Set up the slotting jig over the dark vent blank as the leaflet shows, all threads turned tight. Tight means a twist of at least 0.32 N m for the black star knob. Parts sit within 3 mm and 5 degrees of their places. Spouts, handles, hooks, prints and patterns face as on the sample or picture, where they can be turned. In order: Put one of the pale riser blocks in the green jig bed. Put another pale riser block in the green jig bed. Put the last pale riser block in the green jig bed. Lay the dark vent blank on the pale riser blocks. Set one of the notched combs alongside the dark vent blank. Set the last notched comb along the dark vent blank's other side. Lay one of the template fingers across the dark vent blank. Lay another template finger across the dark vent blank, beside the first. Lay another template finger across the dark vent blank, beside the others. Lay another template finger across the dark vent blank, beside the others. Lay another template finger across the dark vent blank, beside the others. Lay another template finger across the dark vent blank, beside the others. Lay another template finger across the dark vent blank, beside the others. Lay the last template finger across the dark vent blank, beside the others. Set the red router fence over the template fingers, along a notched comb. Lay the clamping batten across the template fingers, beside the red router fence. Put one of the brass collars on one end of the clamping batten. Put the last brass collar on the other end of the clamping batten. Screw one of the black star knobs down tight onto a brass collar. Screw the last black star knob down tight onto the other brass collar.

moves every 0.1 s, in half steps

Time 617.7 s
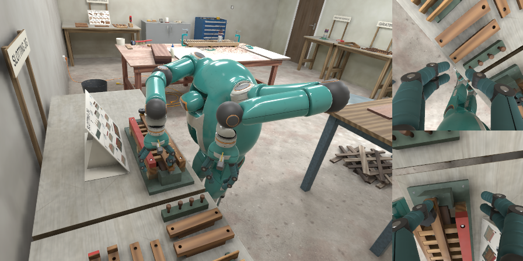C530 R476643427500600499406500466080t500449646i512547647m488547647e470582504 L529625390500600500404500527025t500522646i512479647m488479646e601554406

R475502550e441490536
R498500547
R515500537t500497500
R527502529t500496500
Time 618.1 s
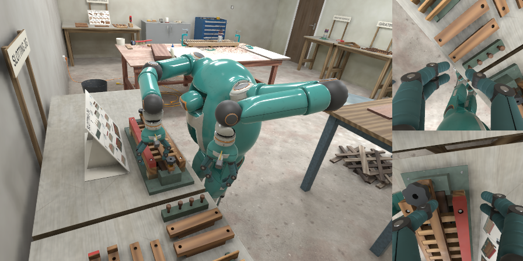C530 R472643437499600499406499465071t500459646i512547647m488547647e459580511 L529625391500600500404500527025t500522646i512479647m488479646e601554406

R536500517t500493500
R544500503t500492500
R544500484t500491500
R538500466t500492500
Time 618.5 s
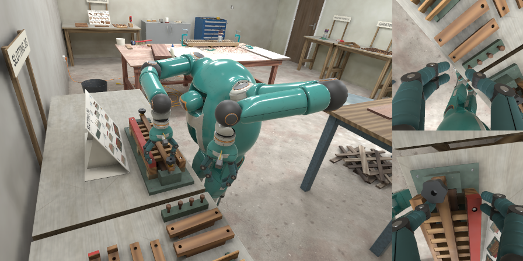C530 R479643440500600500407499464079t500451646i512547647m488547647e459580511 L529625391500600500404500527025t500522646i512479647m488479646e601554406

R521500455
R502500453
R486500461t500503500
R473500471t500505500
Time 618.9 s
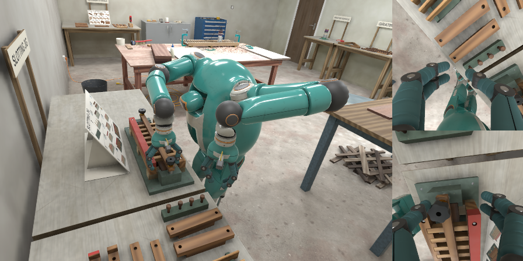C530 R481643430500600500407500464085t500445645i512547647m488547647e469581504 L529625390500600500404500527025t500522646i512479647m488479646e601554406

R462500482t500507500
R453500498t500509500
R454500517t500511500
R458500537t500510500
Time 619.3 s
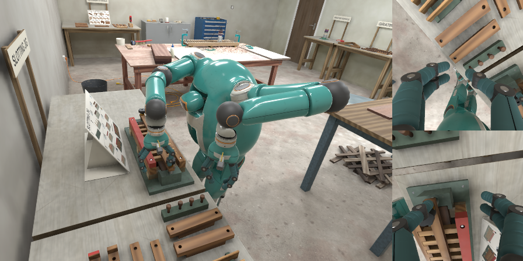C530 R474643428500600499406499466076t500453645i512547647m488547647e470582504 L529625390500600500404500527025t500522646i512479647m488479646e601554406

R477502549e443490537
R496502546
R514500539t500498501
R526502531t500496501
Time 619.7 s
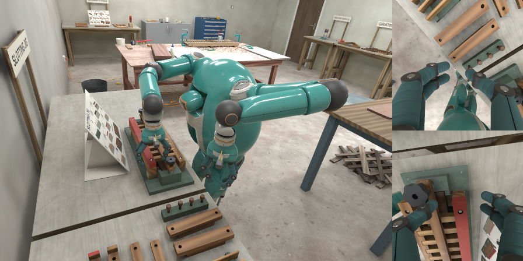C530 R472643438499600499406499465072t500458645i512547647m488547647e459580511 L529625391500600500404500527025t500522646i512479647m488479646e601554406

R537500516t500495501
R545502502t500493500
R544500484t500492500
R537500468
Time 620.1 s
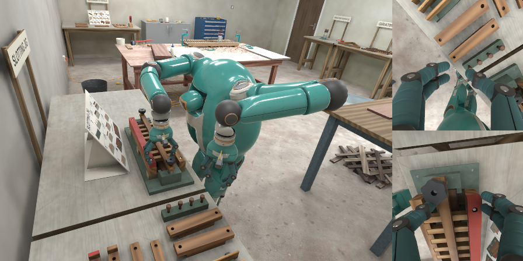C530 R479643440500600500407500463078t500451646i512547647m488547647e459580511 L529625391500600500404500527025t500522646i512479647m488479646e601554406

R521500472t500497500
hold
Rt500502500
hold
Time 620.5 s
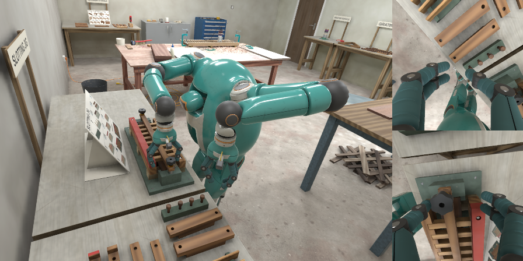C530 R482643436500600500407500464082t500447646i512547647m488547647e463580508 L529625390500600500404500527025t500522646i512479647m488479646e601554406

R500500496t500504500
R500500480t500505500
R497500466t500506500
R485500463t500507500
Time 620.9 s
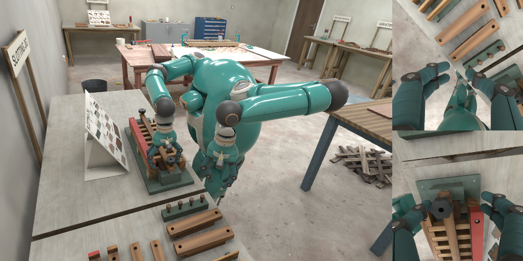C530 R482643434500600500407500464083t500447645i512547647m488547647e467581506 L529625390500600500404500527025t500522646i512479647m488479646e601554406

R470500468t500508500
R458500482t500509500
R452500499t500510500
R453500519t500510500
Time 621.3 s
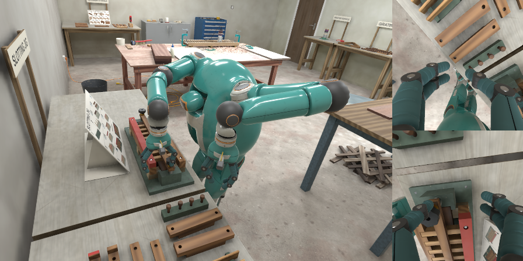C530 R477643427500600499406500465080t500450645i512547647m488547647e471582503 L529625390500600500404500527025t500522646i512479647m488479646e601554406

R461500536
R479500543e447490534
R496502542t500498500e451488534
R513500536t500495500
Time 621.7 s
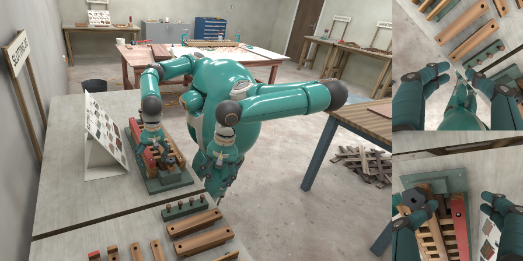C530 R471643436499600499406499465072t500458645i512547647m488547647e461580510 L529625391500600500404500527025t500522646i512479647m488479646e601554406

R527502529t500494500
R537500516t500493500
R543500501t500492500
R544500484t500492500
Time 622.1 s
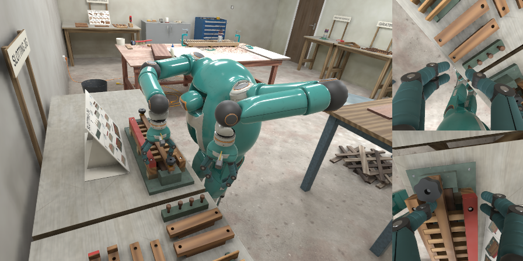C530 R475644440499600500407499464074t500456645i512547647m488547647e458580512 L528625391500600500404500527025t500522646i512479647m488479646e601554406

R539500469t500493500
R522500473
hold
Rt500502501
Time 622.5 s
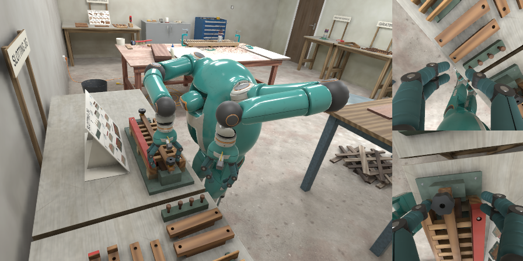C530 R482644436500600500407499464082t500447645i512547647m488547647e463581508 L529625390500600500404500527025t500522646i512479647m488479646e601554406

Rt500503501
R500500500500498500500
R509500504500484500500t500504500
R518500508500468500500t500505500
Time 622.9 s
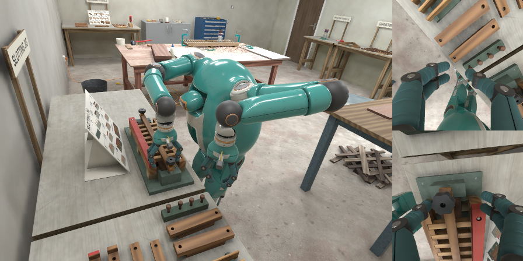C530 R482644436500600499407499463081t500448646i512547647m488547647e463581508 L529625390500600500404500527025t500522646i512479647m488479646e601554406

R520500509500462500500
R520500509500460500500t500504500i500496499m500496499
R517500505500460500500t500508493i500488488m500488488
R512500503500460500500t500510489i500488487m500488487
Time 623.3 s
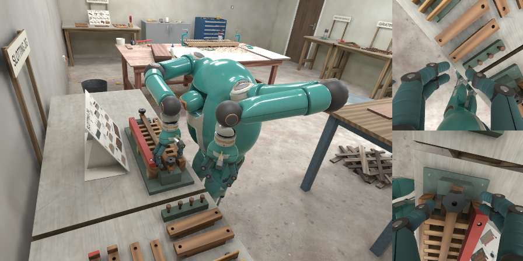C530 R487644438499600499424499435070t500455645i512542645m488542645e462581509 L529625390500600500404500527025t500522646i512479647m488479646e601554406

R507504503500460500500t500509488i500488486m500488486e500496500
R504506502500462500500t500511490i500499498m500499498
R500508500500462500500t500509499i500498501m500497501
R500510500500460500500t500497503i500498498m500498498
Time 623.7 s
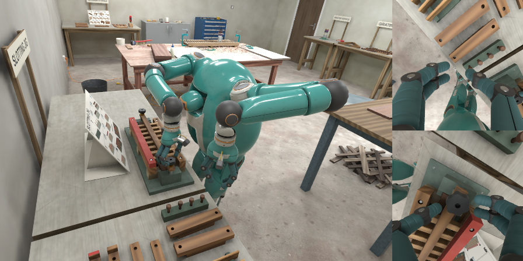C530 R488645438499600499446499416048t500468633i512534635m488533635e462581508 L529625390500600500404500527025t500522646i512479647m488479646e601554406

R500508500500460500500t500497500
R500508500500460500500t500499495
R500508500500462500500t500504494i500499498m500499498
R500506500500462500500t500504497i500498499m500499499
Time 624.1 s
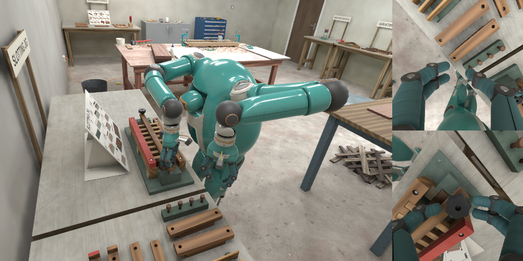C530 R488647438499600499474499404045t500467631i512530631m488530631e462583508 L529625390500600500404500527025t500522646i512479647m488479646e601554406

R500504500498462499500t500506499i500493498m500493498
R500502500498464499500t500501500i500497500m500497500
R498502499500480500500t500506499i500490500m500490500
R500500500500498500500i500496501m500496501
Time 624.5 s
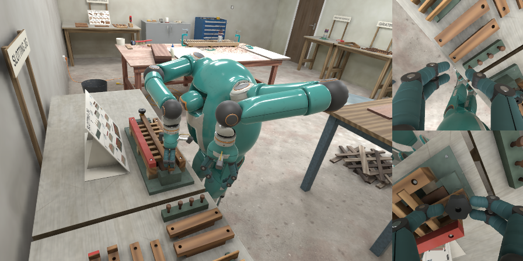C530 R488647438500600499497499400036t500471630i512525630m488525630e462584509 L529625390500600500404500527025t500522646i512479647m488479646e601554406

Rt500509500i500500501m500496501
R499500502500508500500t500502499i500497499m500497499
R500502500500540500500t500510495i500490495m500491495e501492498
R500502500500574500500t500516490i500483491m500484491
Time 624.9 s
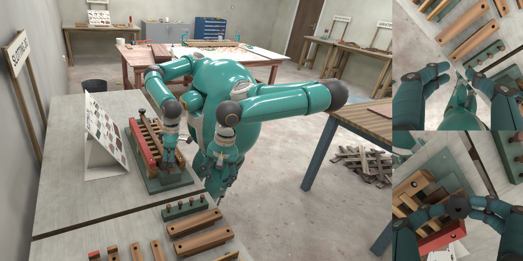C530 R488647438500600498490498400033t500474630i512525631m488524631e462583509 L529625390500600500404500527025t500522646i512479647m488479646e601554406

R500500500502590501500t500513493i500486494m500487494
R502500501502594501500t500513494
R502500501500596500500e503494499
R500500500500596500500
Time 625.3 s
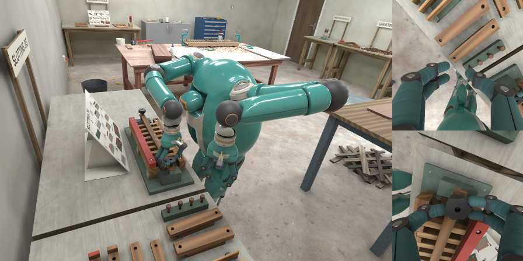C530 R488647438499600499425499434031t500474629i512523630m488522630e462582508 L529625390500600500404500527025t500522646i512479647m488479646e601554406

R500500500500594500500
R501500498500588500500
R501500498500556500500
Rt500515492i500486494m500487494
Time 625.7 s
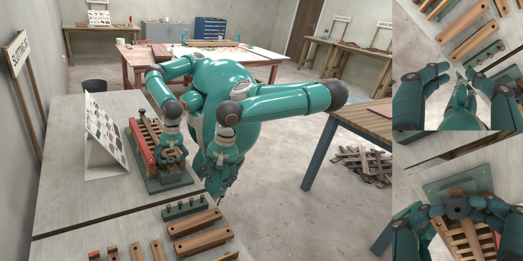C530 R488647438499600500401499487031t500474629i512523630m488522630e463582508 L529625390500600500404500527025t500522646i512479647m488479646e601554406

Rt500517491i500484493m500485493
R498500499500500500500t500519490i500483492m500484492
R498500499500506500500t500519489i500482492m500483492
R499500497500538500500e503492499
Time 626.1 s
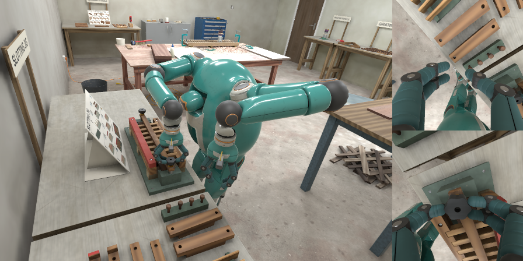C530 R488647438499600500401499490031t500474629i512523630m488522630e463582508 L529625390500600500404500527025t500522646i512479647m488479646e601554406

R499500497500570500500
R499500497500586500500
R499500497500590500500
R498500499500592500500e503492497
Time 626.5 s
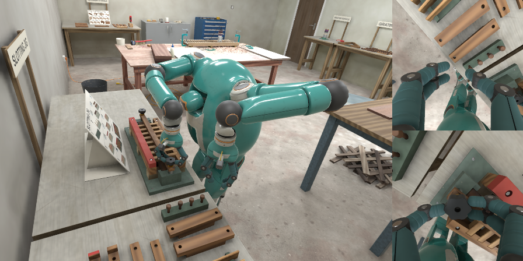C530 R488647438499600500408499539031t500475629i512523630m488522630e463582508 L529625390500600500404500527025t500522646i512479647m488479646e601554406

R498500499500586500500
R496500498502554501500
R496500498500520500500
hold
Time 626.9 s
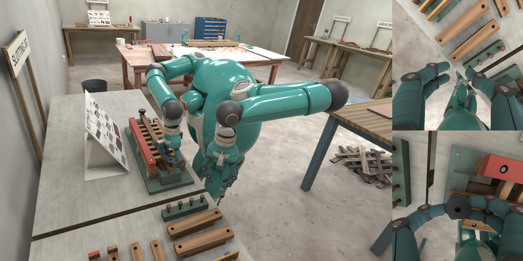C530 R488647438499600501437499577031t500475629i512523631m488522630e464580508 L529625390500600500404500527025t500522646i512479647m488479646e601554406

R496500498500500500500
hold
hold
R496500498500496500500t500514493i500487494m500487494
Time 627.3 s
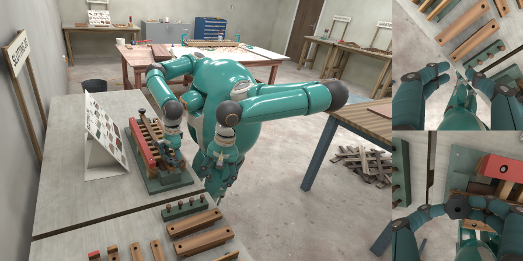C530 R488647438499600500437499578031t500475629i512523631m488522630e464580508 L529625390500600500404500527025t500522646i512479647m488479646e601554406

R496500498500488500500t500505498i500495499m500495499
R496500498500454500500t500499500i500501500m500501500
R496500498500418500500t500498500i500502500m500502500
R498500499500400500500t500497500i500503500m500504500
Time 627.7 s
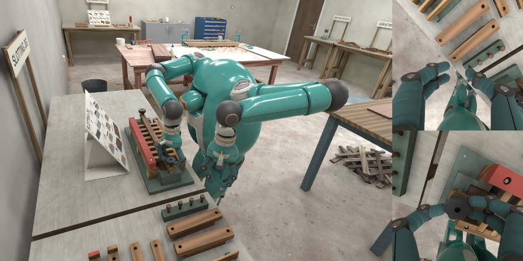C530 R488647438499600500421499562033t500473630i512524631m488523631e463581508 L529625390500600500404500527025t500522646i512479647m488479646e601554406

R499502502500396500500t500496500i500504500m500505500e495500502
R499500502500396500500t500495500i500505500m500507500
R500500500500398500500t500497500m500504500
R500500500500398500500t500499500
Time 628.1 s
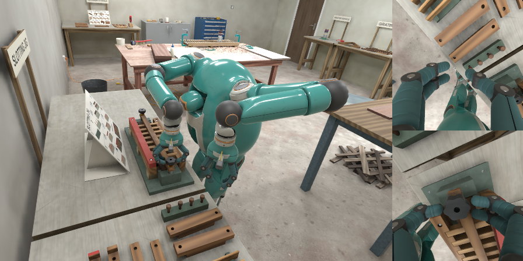C530 R488647438498600500401498489042t500469630i512528631m488529631e463582508 L529625390500600500404500527025t500522646i512479647m488479646e601554406

R502500501501396498500t500501500e497502501
R500500500501396498500
R500500500500398500500
R500500500500398500500
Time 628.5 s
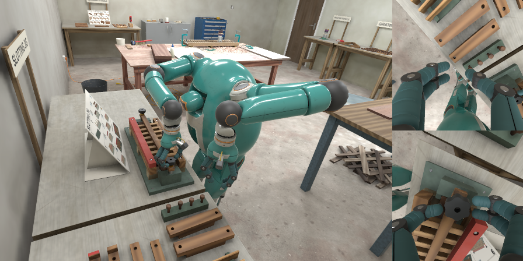C530 R488647438499600499443499418043t500469630i512529631m488530631e462583508 L529625390500600500404500527025t500522646i512479647m488479646e601554406

R500500500500406500500t500505500i500496500m500496500e499500502
R500500500500442500500t500509500i500492500m500492500
R500500500500482500500t500506498i500496498m500496498
Rt500498500i500497500m500497500
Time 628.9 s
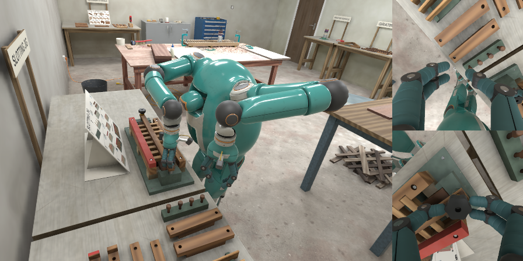C530 R488647438499600499484499401033t500474630i512525631m488525631e462583509 L529625390500600500404500527025t500522646i512479647m488479646e601554406

R500500500500510500500t500499499i500498499
R500500500500542500500t500507497i500492498m500492498
R500500500500574500500t500516493i500486494m500486494
R500500500500590500500t500519491i500484493m500483492e503494499
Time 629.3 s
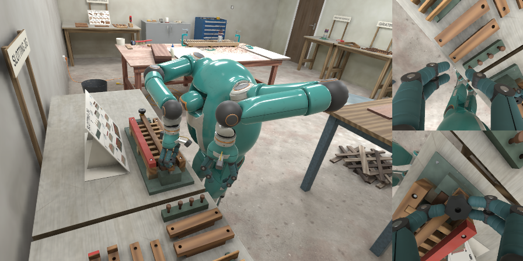C530 R488648438499600499456499410031t500474629i512523630m488523630e462583509 L529625390500600500404500527025t500522646i512479647m488479646e601554406

R500500500500596500500t500516492i500486493m500485493
R500500500500596500500t500518491i500484493m500483492
R500500500500596500500t500519490i500483492
R498500499500596500500e503494499
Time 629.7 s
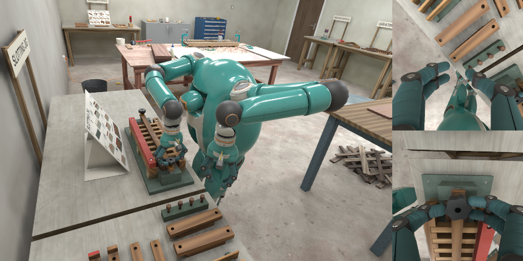C530 R488647438499600499408499460031t500475629i512523630m488523631e463583508 L529625390500600500404500527025t500522646i512479647m488479646e601554406

R498500499500590500500m500482491
R498500499500556500500
R499500502500522500500
hold
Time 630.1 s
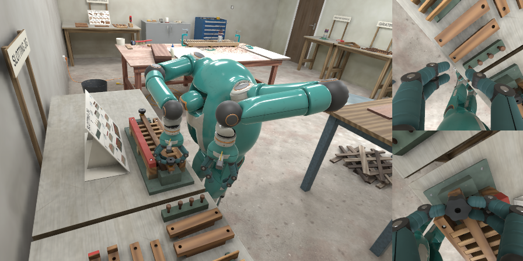C530 R488647438499600499400499500031t500475629i512523630m488523631e463582508 L529625390500600500404500527025t500522646i512479647m488479646e601554406

hold
R499500502500490500500t500515493i500487495m500486494
R499500502500480500500t500505498i500495498m500495498
R499500502500478500500t500499500i500501500m500501500
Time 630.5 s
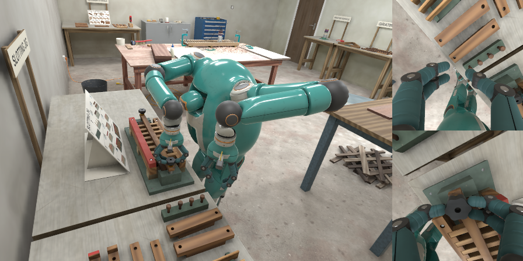C530 R488647438499600499400499493031t500475629i512523631m488523631e463582508 L529625390500600500404500527025t500522646i512479647m488479646e601554406

R498500499500482500500t500498500i500502500m500503500
R498498499500488500500t500497500i500503500m500504500
R500492500t500496500i500504500m500505500
R500478500t500495501i500505500m500505500
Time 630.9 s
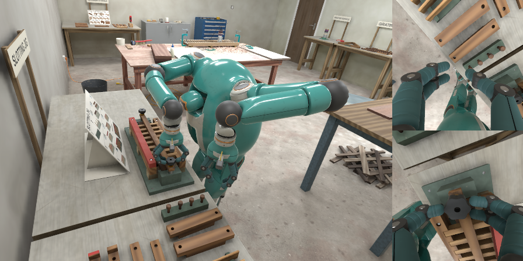C530 R488647438499600499401499484038t500471629i512526631m488526631e463582508 L529625390500600500404500527025t500522646i512479647m488479646e601554406

R500464500t500496500
R500450500t500499500i500503500
R500440500e502460501
R500438500
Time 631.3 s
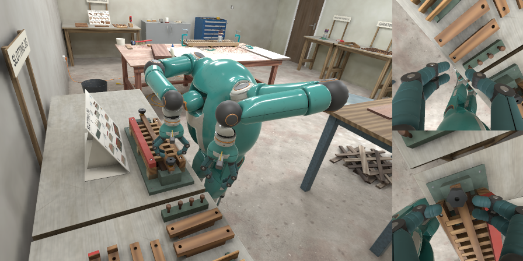C530 R488637438499600499401499484045t500468629i512530631m488530631e463576509 L529625390500600500404500527025t500522646i512479647m488479646e601554406

R500442500
R502456501
R500472500
R500488500
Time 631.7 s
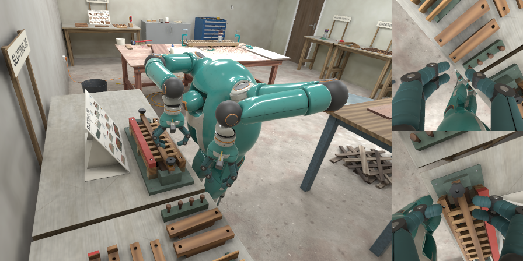C530 R488627438499600499401499484044t500468629i512530631m488530631e463571509 L529625390500600500404500527025t500522646i512479647m488479646e601554406

hold
hold
hold
hold
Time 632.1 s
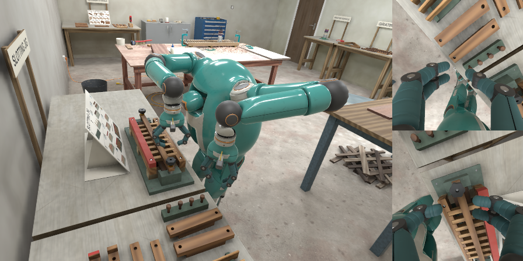C530 R488626438499600499401499484044t500468629i512530631m488530631e463570509 L529625390500600500404500527025t500522646i512479647m488479646e601554406

hold
hold
hold
hold
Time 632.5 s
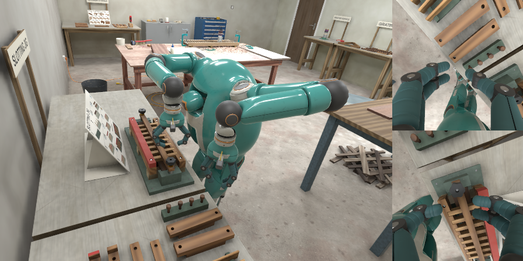C530 R488626438499600499401499484044t500468629i512530631m488530631e463570509 L529625390500600500404500527025t500522646i512479647m488479646e601554406

done
